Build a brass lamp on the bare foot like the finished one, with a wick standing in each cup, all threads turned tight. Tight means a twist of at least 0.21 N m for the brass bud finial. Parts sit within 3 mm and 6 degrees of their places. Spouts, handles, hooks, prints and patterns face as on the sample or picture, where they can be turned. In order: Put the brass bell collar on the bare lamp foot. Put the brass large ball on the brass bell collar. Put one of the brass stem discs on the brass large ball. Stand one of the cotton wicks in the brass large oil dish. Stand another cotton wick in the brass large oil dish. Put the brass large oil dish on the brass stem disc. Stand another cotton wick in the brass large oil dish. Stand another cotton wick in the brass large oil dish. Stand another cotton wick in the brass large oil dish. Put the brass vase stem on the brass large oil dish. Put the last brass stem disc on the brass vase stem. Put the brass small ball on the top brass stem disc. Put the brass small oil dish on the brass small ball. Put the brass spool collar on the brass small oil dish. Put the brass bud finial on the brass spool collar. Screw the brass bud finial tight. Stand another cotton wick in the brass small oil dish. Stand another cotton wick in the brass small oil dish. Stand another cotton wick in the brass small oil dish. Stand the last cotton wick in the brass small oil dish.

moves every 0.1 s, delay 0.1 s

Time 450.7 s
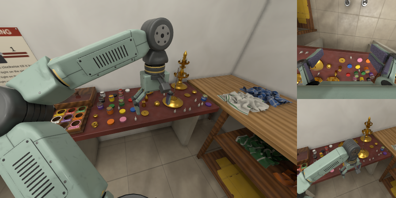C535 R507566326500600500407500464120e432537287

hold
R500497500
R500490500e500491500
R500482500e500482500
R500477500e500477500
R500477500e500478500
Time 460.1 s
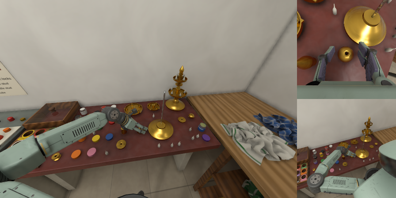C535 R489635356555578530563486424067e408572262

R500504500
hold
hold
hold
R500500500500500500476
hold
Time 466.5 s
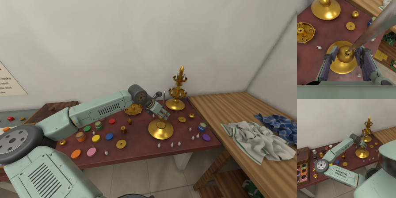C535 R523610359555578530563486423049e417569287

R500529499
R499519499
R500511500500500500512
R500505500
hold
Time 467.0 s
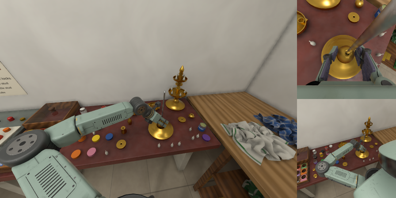C536 R524624359555578531563486424050e417576287

hold
hold
hold
R490490492
R481480484
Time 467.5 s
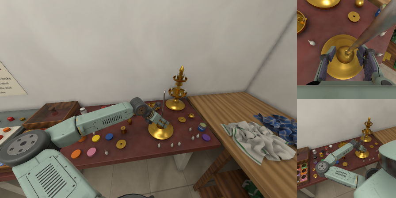C536 R523624359555578530563486423061e417576287

R475473478
R478471476500498500497
R498477479500494501497
R521485483500490501500
R540493489501486501500e520459524
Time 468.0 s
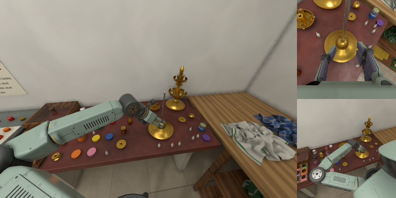C535 R517611347552578535568487428058e411569273

R549498495501484502500e531458542
R554500500501484502500e540473558
R552500505501483502500e548494567
R553500511502481501500e558500569
R551500516502481501500e565505563
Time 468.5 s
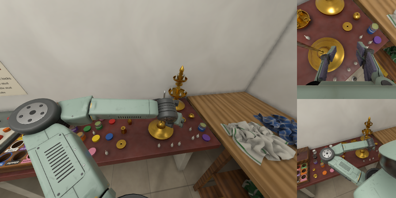C535 R544610347535579550587491452058e430553297

R547499521501482502500e568500551
R544499526501482502500e570503542
R542500532501481502500e568510535
R539502537501481502500e566508526
R534501541500483503500e560504517
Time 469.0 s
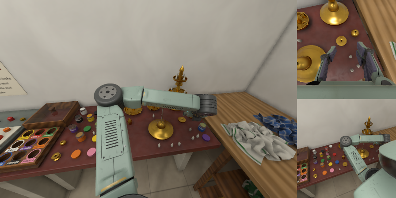C535 R569609361513579560599495485058e467556324

R530501543500484502500
R525506543501485502500
R521513541501486502500
R514525530500490501500
R508535517500495500500
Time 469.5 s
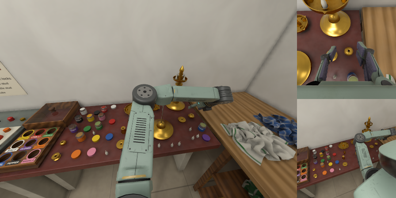C535 R584613383492579561599500514058e498559331

R502531508
R499520503
R498512501500500500500
R499506501
hold
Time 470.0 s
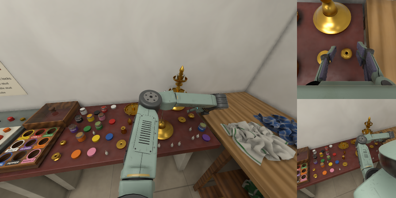C535 R585625386490579561599500516058e503567332

R500501500
hold
hold
hold
R499508500
R499517500
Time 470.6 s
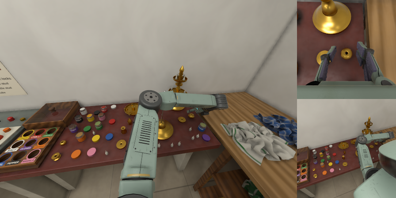C535 R585626386490579561599500516058e503567332

R500520500
R500518500
R500514500
R500509499
hold
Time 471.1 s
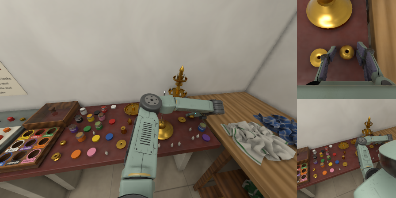C535 R585635386490579561599500516058e503572333

hold
hold
R500500501500500500475
hold
hold
hold
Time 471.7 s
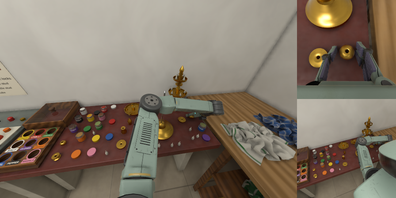C535 R585636386490579561599500516050e503572333

hold
hold
R500494500
R500482500
R500466499
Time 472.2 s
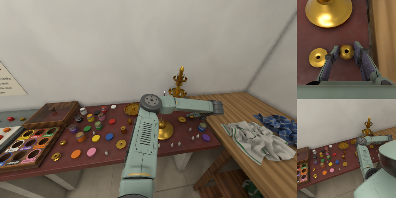C536 R585635386490579561599500516042e503572333

R499453498
R494448495500499500500
R487449490
R479453484500498500500
R472459478500497500500
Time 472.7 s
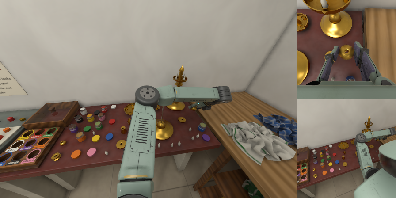C536 R582611383490579561599500517042e499560330

R468465475500497501500
R466466473500496501500
R466467473500496500500
R465466473500496500500
R465466473499496501500
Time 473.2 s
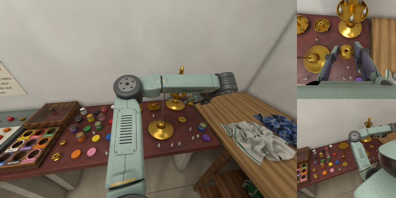C536 R565591370487579561598499522042e483547325

R466466473499497501500
R466466473499497500500
R465466473500496500500
R465466473500496501500
R466467473499496501492
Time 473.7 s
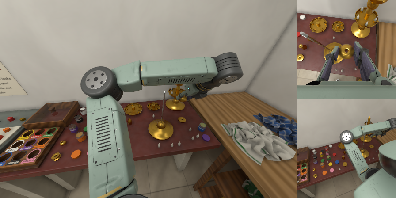C536 R546572355484579560596499528040e467537315

R466468477499496500500e477493483
R468473486500497500500e479498486
R474480496
R483490507
R491497511500499501500
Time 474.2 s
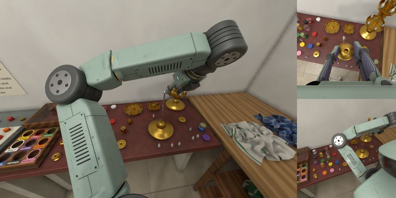C535 R529557346481579558595499532040e454534306

R496500507
R499500503
hold
hold
hold
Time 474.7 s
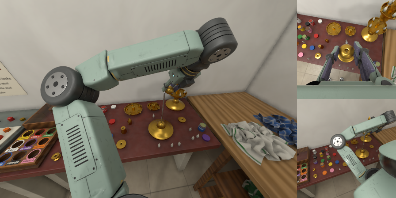C536 R526556349479579558594500533040e453534306

hold
R498499507
R495500515
R493500518
R493500517
R496501511
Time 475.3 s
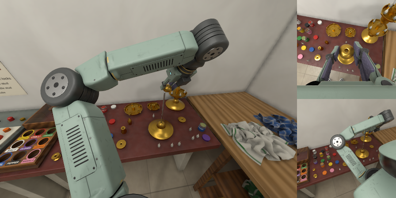C536 R524556354479579558594500533040e452535306

R499502505
R500503502
R500505500
R500506499
R500506499
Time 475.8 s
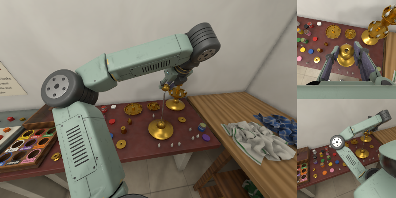C536 R523558358479579558594500533040e451537307

R500504500
hold
hold
hold
R500511499e498508504
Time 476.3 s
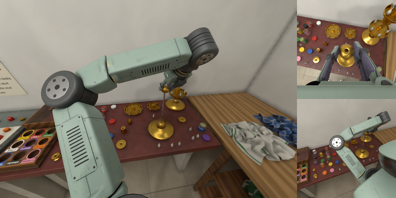C536 R523560358479579558594500533040e451537307

R500524499
R500534500
R500536500
R500539499
R500539499
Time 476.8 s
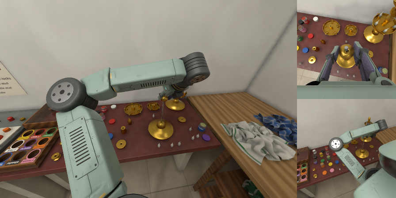C535 R523576358479578558594500533040e448543309

R500539499
R500539500e496519507
R500538500
R500538499
R500539499
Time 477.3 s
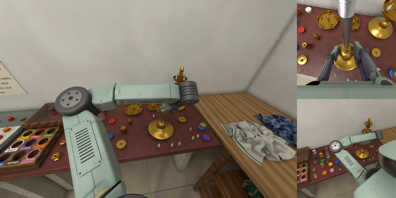C536 R523598358479579558594500533040e446552312

R500537499
R500532499
R500524499
R500516500
R500509500500500499513
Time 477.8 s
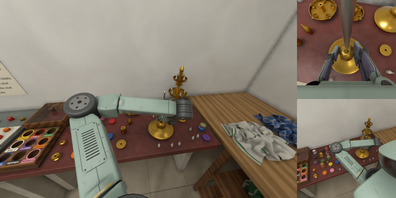C536 R523615358479579558594500533040e446560315

hold
R500500499
hold
hold
hold
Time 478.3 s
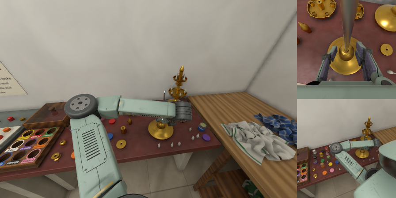C535 R523617357480579558594499533053e446561315

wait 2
R503491490
R508482479
R512474471
R516472470500500500518
R523479486500501499500
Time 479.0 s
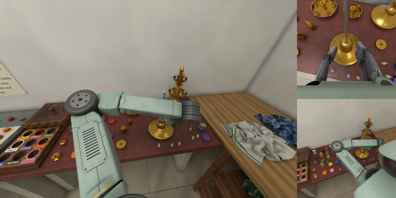C535 R527608348480579559594499533053e448557316

R529489506500503498500
R533499524501504497500
R534506535502505497500
R535509540502505496500
R534509540502505496500
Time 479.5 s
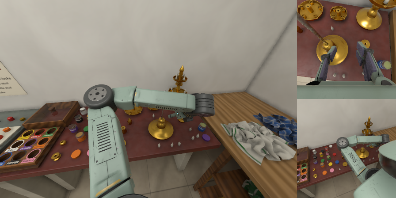C535 R544606356487578561596495527060e460555322

R534509541502505496500
R533510539502505496500
R531516537502505496500
R525524530502505496500
R516532519
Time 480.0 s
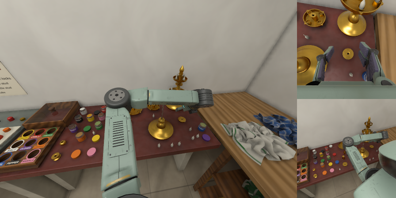C535 R562613377498578563598488519071e472562328

R507535509
R503529504
R500520501
R500511499
R500505500
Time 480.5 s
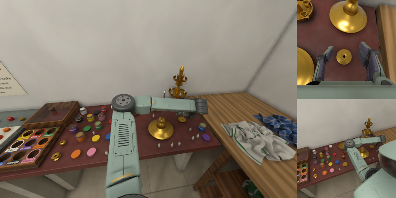C535 R565627381500577564598486517071e476571331

hold
hold
hold
R499508499
R498515498
R498517499
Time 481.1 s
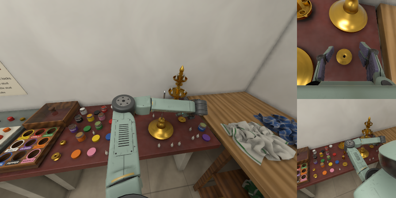C535 R565629381500577564598486517071e475572331

R499515499
R500512499
R500508500
hold
R500501500
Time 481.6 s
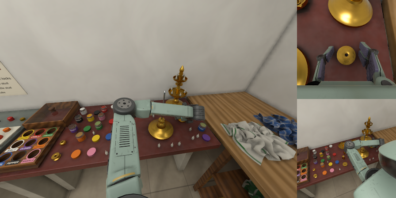C535 R564636381500577564598486517071e475576331

hold
hold
R500500500500500500470
hold
hold
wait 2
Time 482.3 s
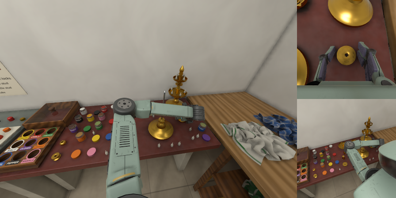C535 R564637381500577564598486517060e475576331

hold
hold
hold
R500494500
R500483500
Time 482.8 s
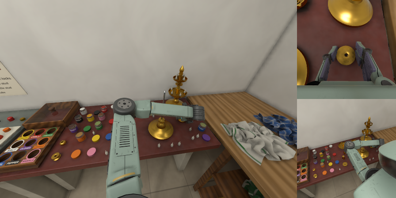C535 R564637381500577564598486517051e475576331

R500468500
R499455499500501500500
R496448495500502500500
R492448489500504500500
R486452481500507500500
